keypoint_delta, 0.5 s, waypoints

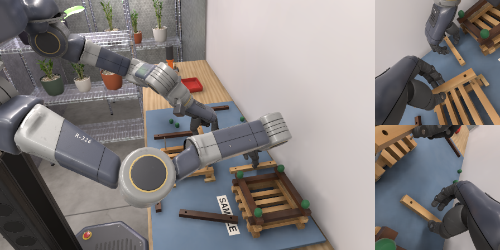R 188 528 541, 20 98 4, -19 0 98, 27, tips 14 26 124, 24 68 126, 6 68 125, -10 40 66, -22 39 60. L 39 467 578, -1 100 0, -98 -1 -19, 12, tips 15 -33 125, 24 -59 126, 6 -60 125, -10 -43 56, -22 -42 51. Base. Camera 586, -2 58 81, 100 3 0

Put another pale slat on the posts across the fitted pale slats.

R500523500501501495499501504t500500500i500500500m500501501r500500500l500500499 L502506503510500498487500494t502487496i499507497m500505497r500500500l500500500 B500500500
